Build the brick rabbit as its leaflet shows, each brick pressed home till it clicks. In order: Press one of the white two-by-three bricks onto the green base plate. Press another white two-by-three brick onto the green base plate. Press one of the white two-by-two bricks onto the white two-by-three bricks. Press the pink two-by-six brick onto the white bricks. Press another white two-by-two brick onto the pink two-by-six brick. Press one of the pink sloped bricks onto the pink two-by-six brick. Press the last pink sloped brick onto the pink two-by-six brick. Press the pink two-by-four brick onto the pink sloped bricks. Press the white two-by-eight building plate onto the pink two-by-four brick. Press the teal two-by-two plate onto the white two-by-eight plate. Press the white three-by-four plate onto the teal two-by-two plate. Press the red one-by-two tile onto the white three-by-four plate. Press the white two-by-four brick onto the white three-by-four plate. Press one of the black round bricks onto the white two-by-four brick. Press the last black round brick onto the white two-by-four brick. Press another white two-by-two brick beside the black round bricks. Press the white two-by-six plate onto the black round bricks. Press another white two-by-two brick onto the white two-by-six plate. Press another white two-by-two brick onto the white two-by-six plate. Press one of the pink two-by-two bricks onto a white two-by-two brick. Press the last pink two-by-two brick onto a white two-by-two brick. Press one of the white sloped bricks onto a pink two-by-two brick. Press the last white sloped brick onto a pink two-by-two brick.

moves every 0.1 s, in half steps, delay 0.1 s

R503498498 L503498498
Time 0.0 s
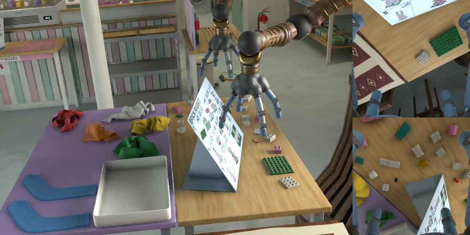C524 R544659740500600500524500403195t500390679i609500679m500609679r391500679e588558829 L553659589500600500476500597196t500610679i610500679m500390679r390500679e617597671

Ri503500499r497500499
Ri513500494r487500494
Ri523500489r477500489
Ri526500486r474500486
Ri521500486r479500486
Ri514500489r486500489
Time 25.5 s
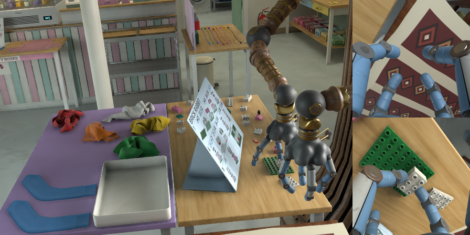C524 R589717609500600501507501400026t500477678i615500677m500523678r385500677e583615709 L584689518500600500600500491061t500540679i540500679m500460679r460500679e686601537

hold
hold
R503506501
R503510501
R501510502
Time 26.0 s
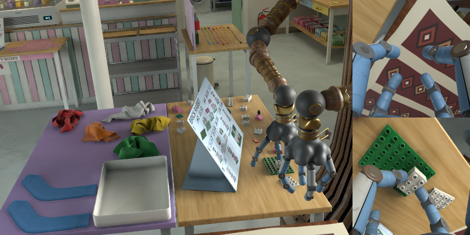C524 R588718609499600500507500400026t500477678i615500677m500523678r385500677e583615709 L584688518500600500600500491061t500540679i540500679m500460679r460500679e686601537

R498506501500502500500
R500504500
R503502501500500500500
R504500502t500512494m500485493
R503500505
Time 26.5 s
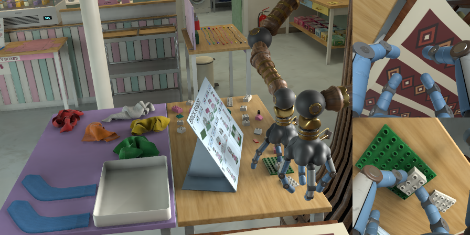C524 R588720609500600500506500400026t500477678i615500677m500523678r385500677e584616708 L584688518500600500600500491061t500540679i540500679m500460679r460500679e686601537

R502502503
hold
R501504502
hold
hold
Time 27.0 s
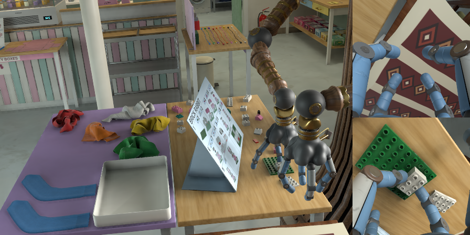C524 R588720609500600500506500400026t500478678i615500677m500523678r385500677e584616708 L584688519500600500600500491061t500540679i540500679m500460679r460500679e686601537

R502508503t500514492i502500500m500480489r498500500
R502514503t500523485i504500499m500467478r496500499
R502518503t500529480i502500499m500459470r498500499
R502520503i499500500r501500500
R501520502t500528481r502500501
R502522503t500528482i498500501m500459470
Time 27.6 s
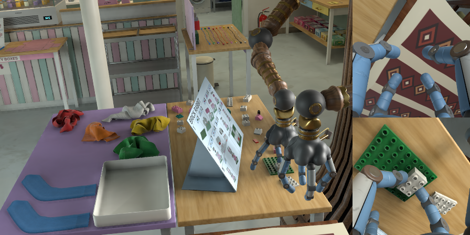C524 R588722609500600500506500400024t500479677i618500676m500522677r382500676e585617707 L584688519500600500600500491061t500540679i540500679m500460679r460500679e686601537

R502522503
R502520503
R502510503
R502500503
R502498503
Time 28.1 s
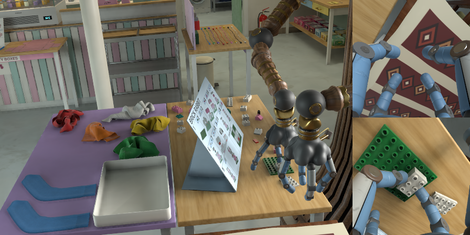C524 R588722609500600500506500400024t500478677i616500677m500522677r383500677e585617707 L584689518500600500600500491061t500540679i540500679m500460679r460500679e686601537

hold
hold
hold
Rt500522487m500467479r501500500
R501498502t500508496m500488494
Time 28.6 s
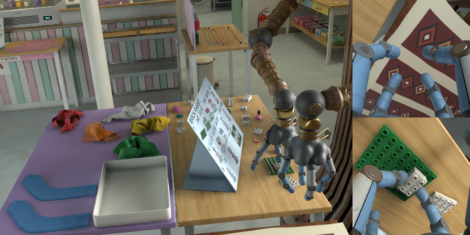C524 R588721609500600500506500400024t500478677i616500677m500522677r383500677e585617708 L584688518500600500600500491061t500540679i540500679m500460679r460500679e686601537

Rt500499500m500501500r499500500
R501496502t500499500r499500500
R502482506500502500500t500499499m500501499
R501466516500506500500t500498499m500501499e483488514
R501460542500514500500t500495500i506500497m500506500r495500497e472494542
R504464572500524500500t500487501i516500491m500513501r483500491e469508570
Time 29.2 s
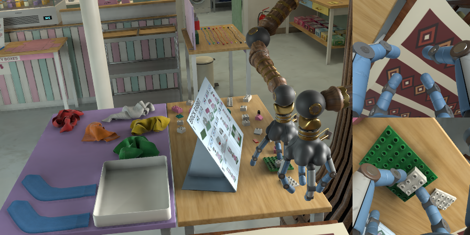C524 R588718610500600500504500400030t500475677i616500677m500525677r383500677e583616710 L584689518500600500600500491061t500540679i540500679m500460679r460500679e686601537

R505478595500532500500t500483501i517500491m500518501r478500487e475522593
R505488607499536498500t500482501i516500490m500518501e484528604
R507496613501538497500i514500490m500513501r492500494e493532607
R505500614502538499500i512500491r494500495e502532606
R504502612502536499500i509500493r495500495e510530606
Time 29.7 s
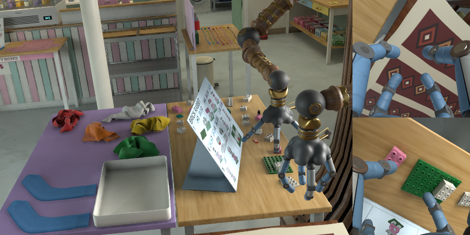C524 R589712638500600499471499404075t500452679i639500663m500547679r361500663e576622738 L584688519500600500600500491061t500540679i540500679m500460679r460500679e686601537

R504498612502536499500r495500495e516526604 L503498501
R504496612503536498500r495500496e520522604
R503494608503536498500r495500496e523516597
R505496592503530501500i501500499e523512583
R505502573503524501500r496500496e522510562
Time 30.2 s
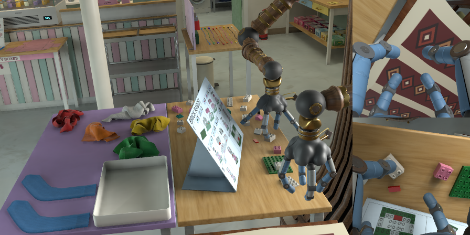C524 R590711667500600499441499420077t500451679i645500659m500548679r356500660e581629769 L584688518500600500600500491061t500540679i540500679m500460679r460500679e686601537

R503510546503516498500r498500498e514508536
R503514522i502500498
R501510509503502501500
hold
R501500502500500500500
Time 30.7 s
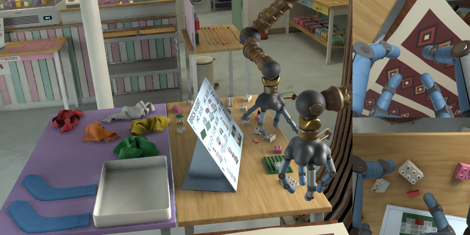C524 R590713676500600500433500426077t500451679i644500659m500548679r354500657e585631779 L584689518500600500600500491061t500540679i540500679m500460679r460500679e686601537

hold
R502500503t500502500i502500498m500497500
R502512503t500505500m500495500
R501524504m500495500
R501532502t500504500m500495500
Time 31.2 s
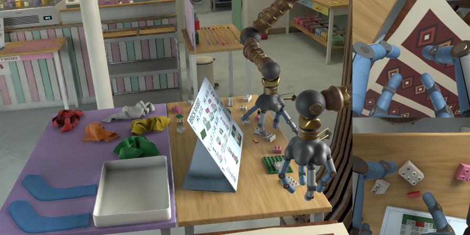C524 R590715676500600500433500426071t500455679i643500660m500545679r354500657e586631779 L584688518500600500600500491061t500540679i540500679m500460679r460500679e686601537

R501532502t500504500m500495500
R504524502t500504500m500495500
R502516503t500504500m500495500
Rt500504500m500495500
Rt500504500m500495500
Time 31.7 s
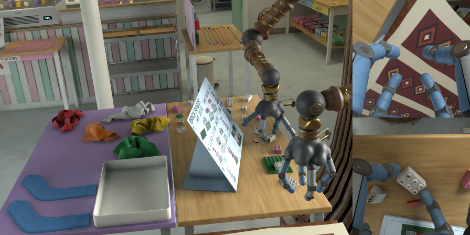C524 R590722676500600500433500426058t500461679i643500660m500538679r354500657e588633779 L584688518500600500600500491061t500540679i540500679m500460679r460500679e686601537

Rt500504500m500495500
Rt500504500m500495500
Rt500504500m500495500
Rt500504500m500494500
R501500502t500501500m500498499
Rt500504498i501500499m500492496r503500502
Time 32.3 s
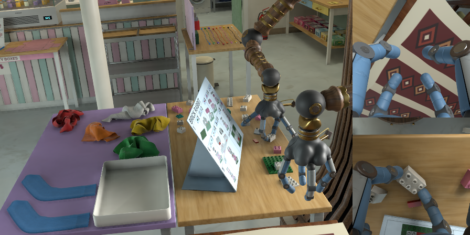C524 R590722676500600500433500426045t500467679i643500660m500531680r354500657e588633779 L584688518500600500600500491061t500540679i540500679m500460679r460500679e686601537

Rt500509496i497500502m500486493r507500506
Rt500512494i493500505m500482491r508500506
R503494501500502500500i492500506m500483492r508500506
R502480496500504500500i495500504r508500506
R500468488500506500500i498500501r508500505
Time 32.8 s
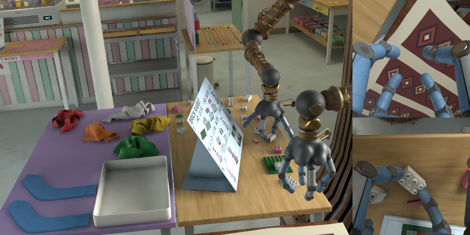C524 R590721676500600500432500427042t500468678i631500670m500530678r363500665e588633779 L584689518500600500600500491061t500540679i540500679m500460679r460500679e686601537

R499466469500514500500r508500505
R500472450500524500500r508500505e500510450
R500480431500532500500i502500498r508500505e506516432
R498486420498536501500r508500505e511520419
R499488415499536503500r509500504e512516413
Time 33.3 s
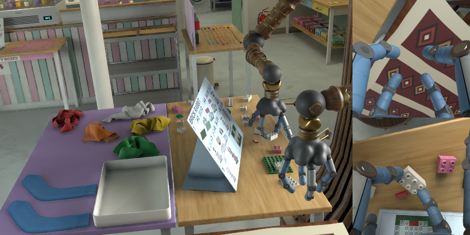C524 R589714662501600500418501443042t500468678i624500674m500530678r375500673e588635769 L584689518500600500600500491061t500540679i540500679m500460679r460500679e686601537

R497488411499536503500r508500504e510510410
R497494411498538501500e508504409
R495500412498538501500e507498412
R496500417497536502500e509492415
R496502424497532502500e509488422
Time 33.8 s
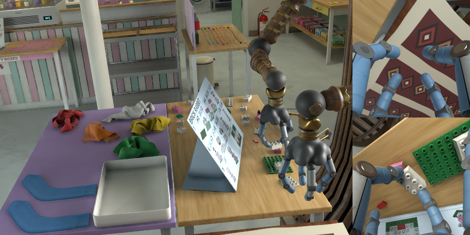C524 R588713638501600501403501475042t500468678i623500675m500530678r384500677e591637744 L584689518500600500600500491061t500540679i540500679m500460679r460500679e686601537

R497510440497526502500e508490435
R498518456497520502500
R499520477497512502500
R499518491
R500510500
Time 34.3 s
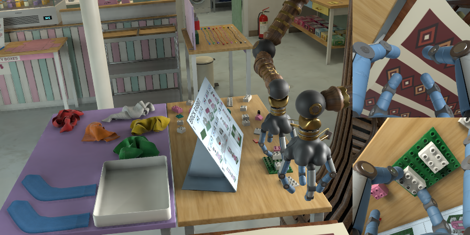C524 R587717625501600501400501494042t500468678i623500675m500530678r385500677e593636728 L584689518500600500600500491061t500540679i540500679m500460679r460500679e686601537

hold
hold
R503500508498502501500
R504500514
R503502515500502500500
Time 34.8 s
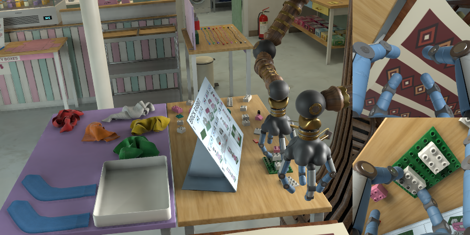C524 R587718625500600499400500495042t500468678i623500675m500530678r384500677e594636729 L584689518500600500600500491061t500540679i540500679m500460679r460500679e686601537

R502504511500502500500
R502506506
R499506503
R501504502
R503502501
